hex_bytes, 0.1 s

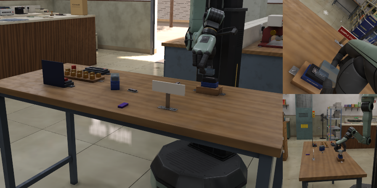R 273 322 1348, -1 100 -2, -52 -2 -85, 19, tips 23 30 129, 23 81 130, 8 54 76, -14 51 67. Base. Camera 403, 0 29 96, 100 -1 0

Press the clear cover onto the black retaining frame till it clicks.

84780B827800800800F92800800800800800800800800800800800800800800800
